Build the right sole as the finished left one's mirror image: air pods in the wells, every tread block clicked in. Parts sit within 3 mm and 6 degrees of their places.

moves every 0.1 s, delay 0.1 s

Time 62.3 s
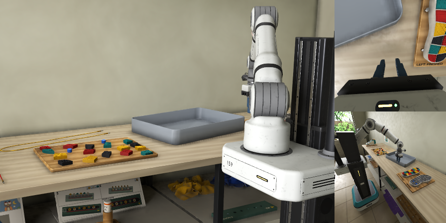C511 R600592740500600500590500544030e589487660

hold
hold
R490499497 B500500500
R479499494
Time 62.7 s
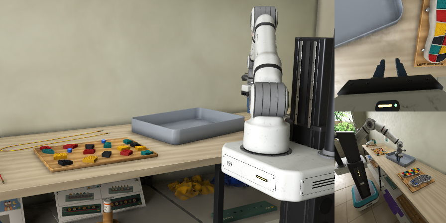C511 R599592740500600500590500544030e589486660

R465499491
R456500489
R450500487
R446500485
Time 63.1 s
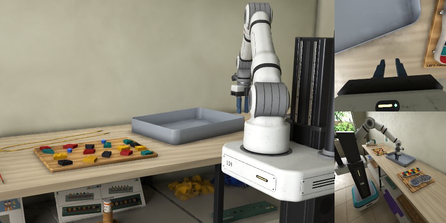C511 R583592736500600500590500544030e581483657

R444500485
R444500486
R444500485
R444500485
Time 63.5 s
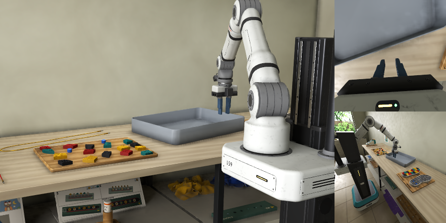C511 R563592731501600500590499544030e572481655

R444499485500499501500
R444499486
R444500486
R444500486
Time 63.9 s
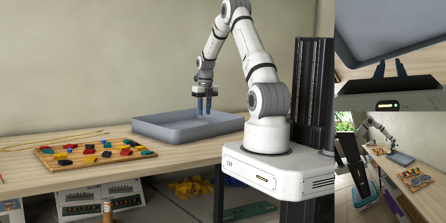C511 R539592725500600500589500545030e561480652

R444500486
R444500485
R444500485
R444500485
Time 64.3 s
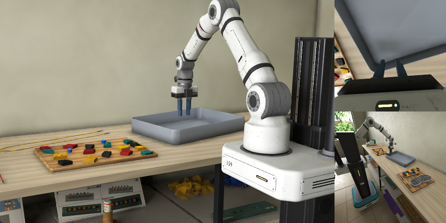C511 R513592719500600500589499545030e547482649

R444500485
R444500486
R444500486
R444500486500499501500
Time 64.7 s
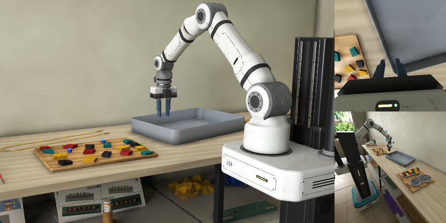C511 R490592714500600500589499545030e536486647

R444500485
R444500485
R444500485
R445500485
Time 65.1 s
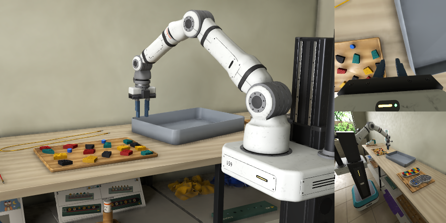C511 R467592708500600500589500546030e524494645

R445501486
R445504486
R446511486499499500500
R449518487
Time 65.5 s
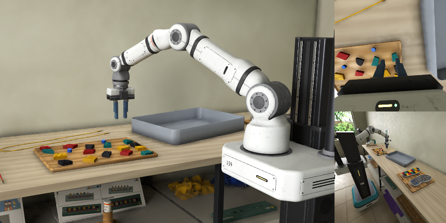C511 R447593703500600500589500546030e514503643

R460525490
R473527493
R486524497
R493520499
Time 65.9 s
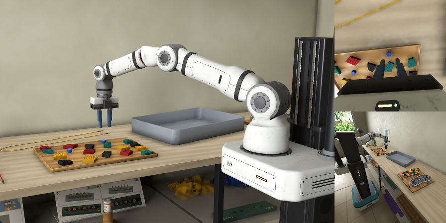C511 R432603699501600500589500546030e504522643

R498514500
R500508500
R500503500
hold
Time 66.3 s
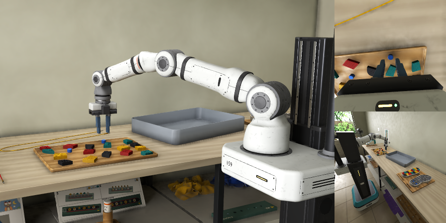C511 R431608699500600500589500546030e502527643

hold
hold
R501507500
R501515500
R501519500
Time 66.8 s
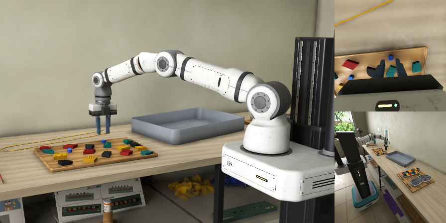C511 R432610699500600500589500546030e502527643

R501517500
R501512500
R500508500
hold
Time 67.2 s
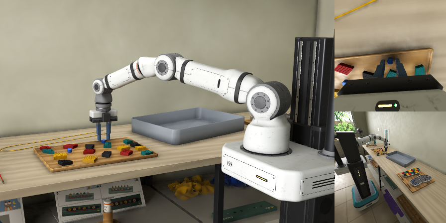C511 R432616699500600500589500546030e502531644

R500501500
hold
hold
R500500500501500500485
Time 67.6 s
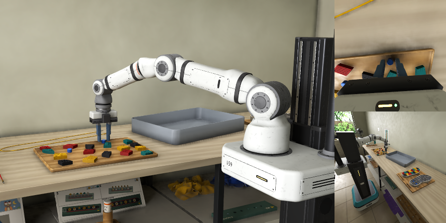C511 R432617699500600500589500546030e502531644

hold
hold
hold
hold
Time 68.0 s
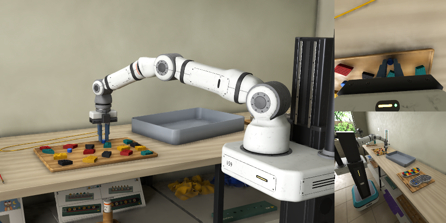C511 R432617699500600501589500546018e502531644

hold
R501488500500500500496
R502476501
R507461503
R514456506
R523456511499501500500
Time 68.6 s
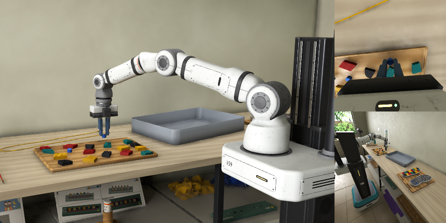C511 R433609699500600501589500546018e503525643

R532463514
R540475519500501500500
R542486519500501500500
R529494513
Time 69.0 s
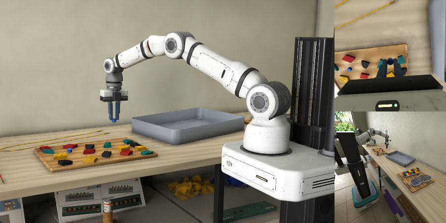C511 R447593706500600500589500545018e514506645

R511498505
hold
hold
hold
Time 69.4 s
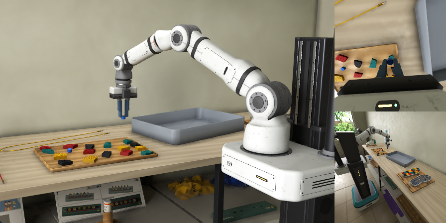C511 R452592708500600500589500545018e516505646

B496500500
B489500500
B480500500
B472500500
